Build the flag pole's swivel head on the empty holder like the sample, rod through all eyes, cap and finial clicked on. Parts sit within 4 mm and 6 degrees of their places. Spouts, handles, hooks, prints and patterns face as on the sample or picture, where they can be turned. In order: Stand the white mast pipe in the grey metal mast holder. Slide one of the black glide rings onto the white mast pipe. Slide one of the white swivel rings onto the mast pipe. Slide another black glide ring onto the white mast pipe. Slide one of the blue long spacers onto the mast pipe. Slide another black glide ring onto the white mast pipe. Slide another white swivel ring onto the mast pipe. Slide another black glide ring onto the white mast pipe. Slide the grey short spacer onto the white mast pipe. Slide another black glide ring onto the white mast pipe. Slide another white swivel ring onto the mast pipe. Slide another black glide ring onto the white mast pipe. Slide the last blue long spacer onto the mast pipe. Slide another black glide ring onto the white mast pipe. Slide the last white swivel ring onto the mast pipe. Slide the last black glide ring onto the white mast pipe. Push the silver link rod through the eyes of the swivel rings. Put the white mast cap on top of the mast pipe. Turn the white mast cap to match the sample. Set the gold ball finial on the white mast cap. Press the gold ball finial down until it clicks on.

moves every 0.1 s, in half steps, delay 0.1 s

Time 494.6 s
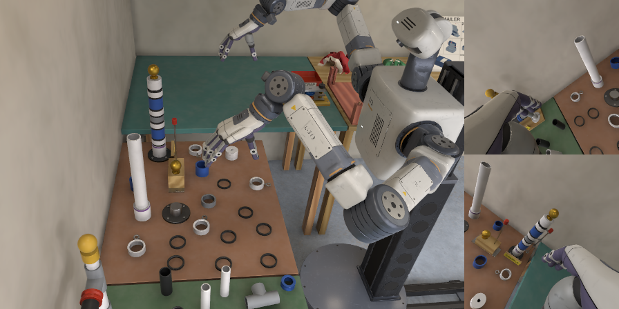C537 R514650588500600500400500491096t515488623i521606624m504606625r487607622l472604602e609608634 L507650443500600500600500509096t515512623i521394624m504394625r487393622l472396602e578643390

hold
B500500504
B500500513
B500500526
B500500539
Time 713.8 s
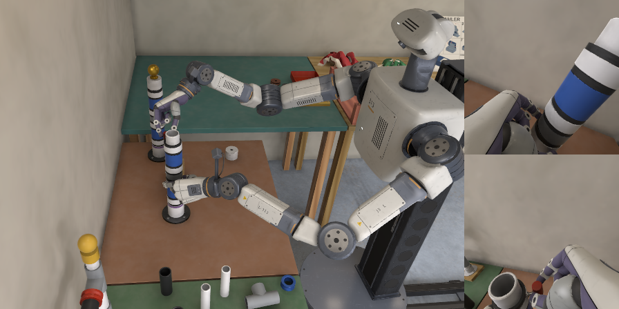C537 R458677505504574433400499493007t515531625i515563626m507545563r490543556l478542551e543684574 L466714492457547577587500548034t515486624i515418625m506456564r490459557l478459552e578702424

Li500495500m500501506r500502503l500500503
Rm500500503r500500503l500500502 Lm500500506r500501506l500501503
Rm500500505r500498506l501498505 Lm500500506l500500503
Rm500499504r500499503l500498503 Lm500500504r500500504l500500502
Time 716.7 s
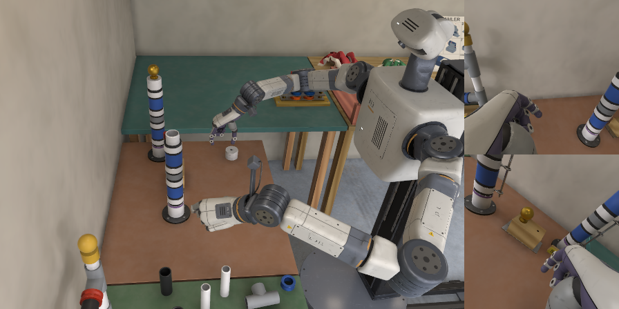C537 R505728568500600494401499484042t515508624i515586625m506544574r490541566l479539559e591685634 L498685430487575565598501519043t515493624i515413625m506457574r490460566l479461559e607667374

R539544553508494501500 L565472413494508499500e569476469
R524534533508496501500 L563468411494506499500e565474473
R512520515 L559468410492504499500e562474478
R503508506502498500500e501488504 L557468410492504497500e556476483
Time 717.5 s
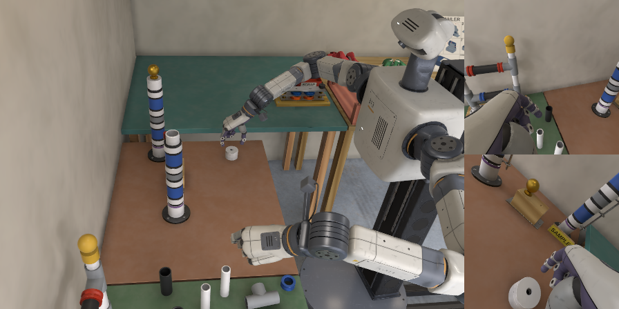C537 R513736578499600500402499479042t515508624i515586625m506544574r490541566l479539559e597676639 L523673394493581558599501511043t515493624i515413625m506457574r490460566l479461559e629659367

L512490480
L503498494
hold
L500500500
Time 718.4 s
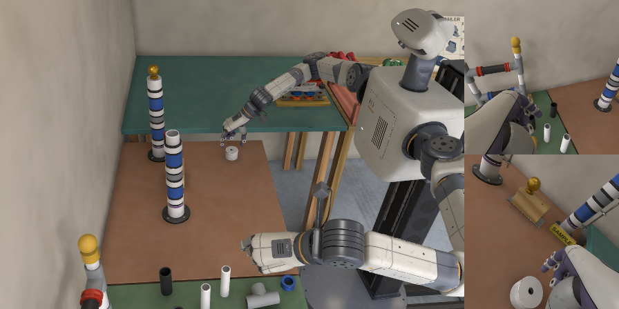C537 R513740578499600500402499479041t515508624i515585625m506544574r490541566l479539559e598678639 L524671391494581558600501510043t515493624i515413625m506457574r490460566l479461559e630658366

R500536500t500503500i500499500m500499500r500499500l501500500
R500530502t500506500i500494500m500500499r500500499l500500499
R500518500t500499500i500499500m500500501r500500501l500500501
R500508500i500499500
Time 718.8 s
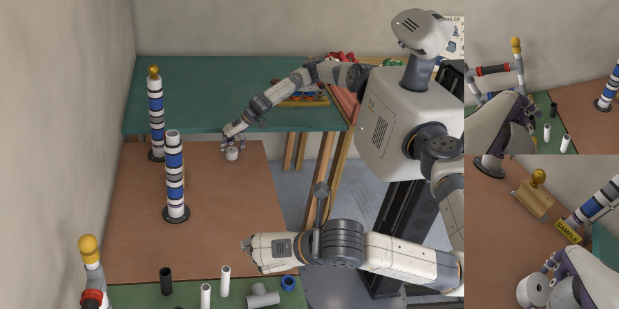C537 R513745578499600500402499479032t515514624i515580626m506544574r490540565l479539559e598682638 L524671391494581558600501510043t515493624i515413625m506457574r490460566l479461559e630658366

hold
hold
Rt500505500i500495500
hold
Ri500495500
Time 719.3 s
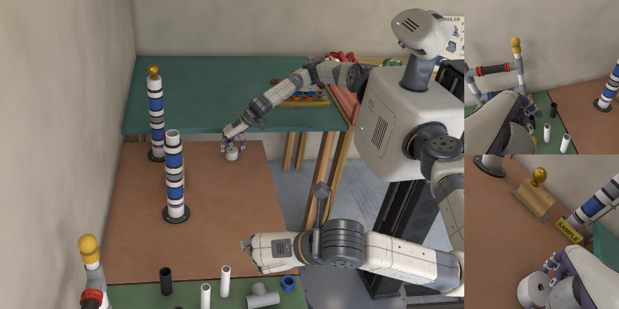C537 R513746578499600500402499479032t515514624i515578626m506544575r490540566l478539560e598682638 L524671391494581558600501510043t515493624i515413625m506457574r490460566l479461559e630658366

Rt500499500i500499500
Rt500504500i500495499m500500499r500500499l501500499
Rt501509499i501491499m500500497r500500497l501500497
Rt501512498i501489498
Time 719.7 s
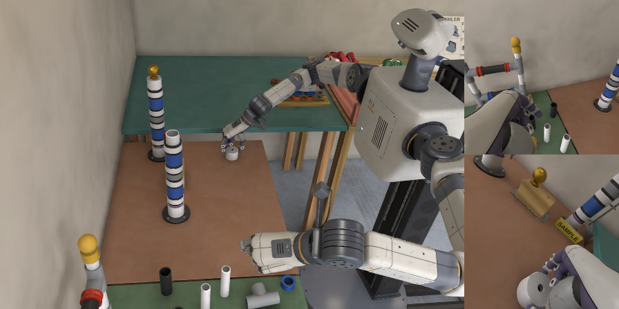C537 R513746578499600500402499479029t515516624i515576625m506544573r490540565l479539559e598682638 L524671391494581558600501510043t515493624i515413625m506457574r490460566l479461559e630658366

Rm500500497r500500497l501500497
Rt500512498i501488498m500500497r500500497l501500497
Rm500500497r500500497
Rm500500497r500500497l500500498
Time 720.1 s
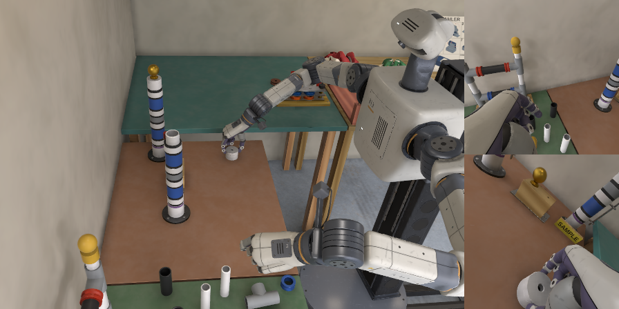C537 R513746578499600500402499479028t515517624i515575625m506544569r490540561l480539555e598682638 L524671391494581558600501510043t515493624i515413625m506457574r490460566l479461559e630658366

Rm500500497r500500497l500500498
hold
R500498500m500500497r500501498l500501498
R497484496498500500500
R492466489m500500497r499501498
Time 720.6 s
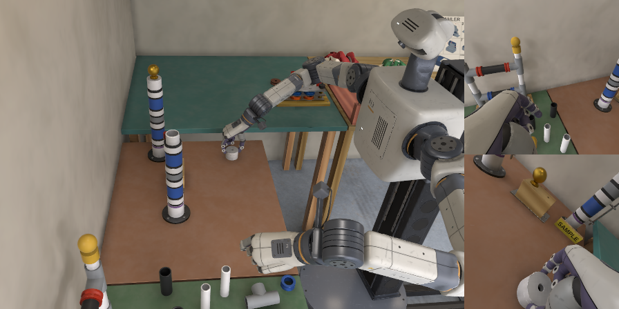C537 R513745578499600500402499479028t515517624i515575625m506544566r491541558l479540552e598682638 L524671391494581558600501510043t515493624i515413625m506457574r490460566l479461559e630658366

R480442472
R470424456m500501498r499501499l500501499
R462412444500500498500
R460410439
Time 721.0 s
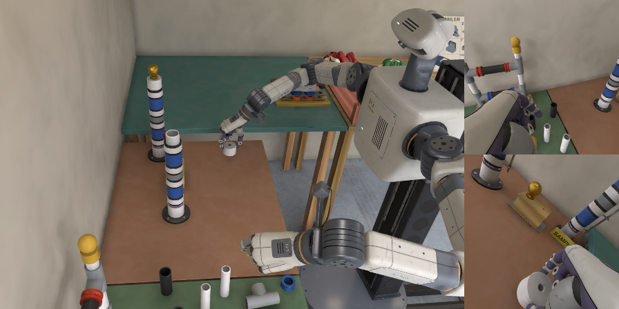C537 R507731570499600499402499479028t515517624i515575625m506545563r490542557l478541551e591685634 L524671391494581558600501510043t515493624i515413625m506457574r490460566l479461559e630658366

R457408435r500502499
R457412435
R457410433
R457410433
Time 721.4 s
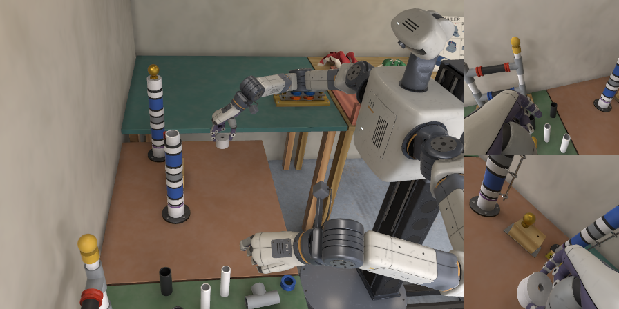C537 R500715559499600499402499479028t515517624i515575625m506545563r490543556l478541551e575690622 L524671391494582558600501510043t515493624i515413625m506457574r490460566l479461559e630658366

R459410435
R459408435
R461410434502500502500
R461410434
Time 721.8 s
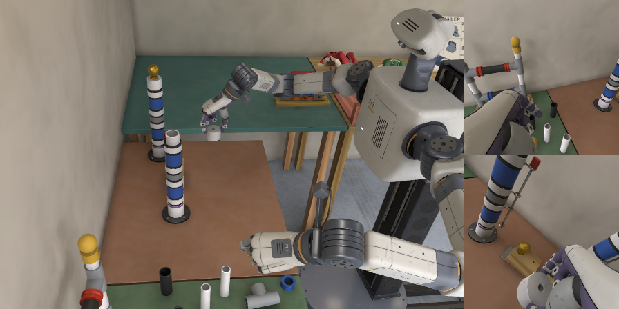C537 R491695544499600499402499479028t515517624i515575625m506545563r490543556l478541551e559687608 L524671391494582558600501510043t515493624i515413625m506457574r490460566l479461559e630658366

R463410432
R463410432
R463410430
R462412428
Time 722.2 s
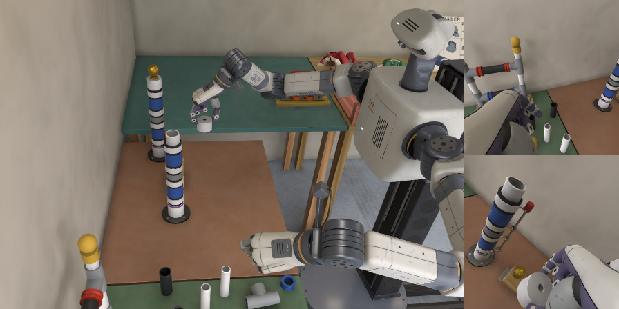C537 R483677530499600500402499479028t515517624i515575625m506545563r490543556l478541551e545677591 L524671391494582558600501510043t515493624i515413625m506457574r490460566l479461559e630658366

R462418426
R459422421
R457432415
R452444409
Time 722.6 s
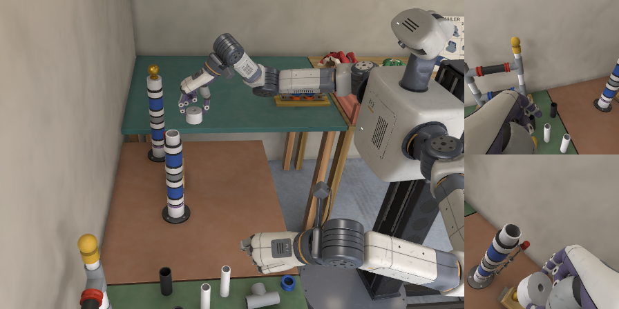C537 R475662515499600500402499479028t515517624i515575625m506545563r490543556l478541551e538664573 L524671391494582558600501510043t515493624i515413625m506457574r490460566l479461559e630658366

R451464406
R452484409
R462502428498500502500
R474512455
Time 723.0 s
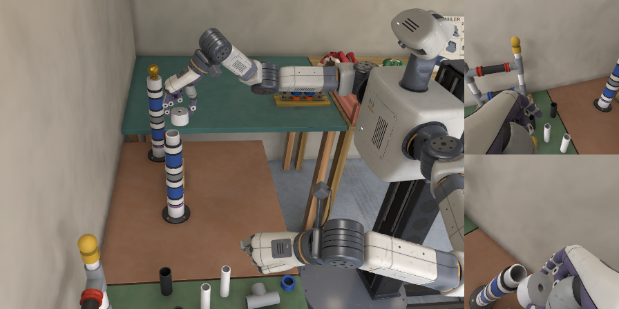C537 R467657499500600500402500479028t515517624i515575625m506545563r490543556l478541551e536653555 L524671391494581558600501510043t515493624i515413625m506457574r490460566l479461559e630658366

R487512479
hold
hold
hold
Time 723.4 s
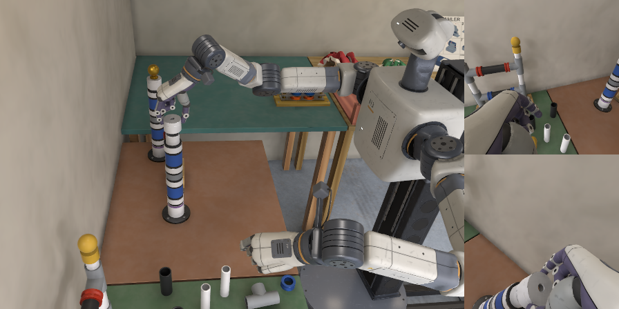C537 R465658495499600500402499479028t515517624i515575625m506545563r490543556l478541551e536653553 L524671391494581558600501510043t515493624i515413625m506457574r490460566l479461559e630658366

R500510498
R499518496
R500522498e499510506
R500520500e497504508
